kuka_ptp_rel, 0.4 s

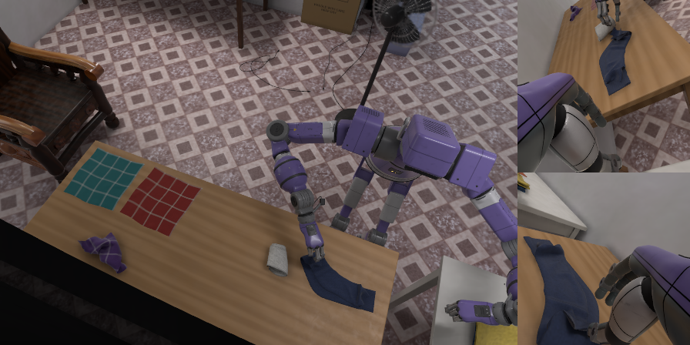R joints 62 74 -50 125 59 -28 13, 480 -177 888, 27 23 -93, 71 61 36, 31, tips 15 24 124, 24 70 125, 6 70 125, -10 40 66. L joints 78 58 -25 88 99 -95 -54, 501 317 972, 1 0 -100, -26 97 0, 24, tips 15 -19 124, 15 -74 125, 7 -43 74, -10 -40 66. Torso joints 387. Base. Camera 964 -211 2184, -47 -21 -86, -43 90 1

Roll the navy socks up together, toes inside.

R: PTP_REL {A1 -12.31, A2 3.53, A3 4.15, A4 -0.40, A5 -12.30, A6 15.73, A7 7.69}
R: GRIP(31.3)
L: GRIP(23.9)
